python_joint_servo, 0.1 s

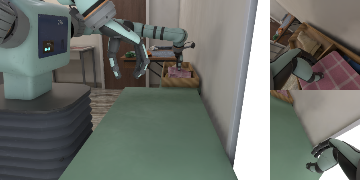R joints 68 100 -49 140 98 -66 62, 404 -236 203, 0 0 -100, 91 41 0, 26, tips 12 20 104, 18 59 105, 3 59 105. L joints 66 70 -60 61 95 -101 128, 561 545 63, 0 -19 -98, 0 -98 19, 24, tips 12 -21 105, 18 -58 106, 4 -58 106. Torso joints 223. Base. Camera 489 -668 297, -15 95 -29, 99 15 -1
right.servo_j([1.180, 1.740, -0.851, 2.444, 1.709, -1.146, 1.076])
right.gripper.move(0.026)
right.move_thumb(0.012, 0.020, 0.104)
right.move_index(0.018, 0.059, 0.105)
right.move_middle(0.003, 0.059, 0.105)
left.servo_j([1.145, 1.228, -1.045, 1.060, 1.650, -1.769, 2.238])
left.gripper.move(0.024)
left.move_thumb(0.012, -0.021, 0.105)
left.move_index(0.018, -0.058, 0.106)
left.move_middle(0.004, -0.058, 0.106)
torso.move(0.223)
base.move(0.000, 0.000, 0.000)

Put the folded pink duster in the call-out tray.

right.move_thumb(0.013, 0.020, 0.105)
left.servo_j([1.149, 1.228, -1.064, 1.084, 1.609, -1.780, 2.278])
left.gripper.move(0.033)
left.move_thumb(0.012, -0.015, 0.105)
left.move_index(0.018, -0.063, 0.106)
left.move_middle(0.004, -0.064, 0.106)
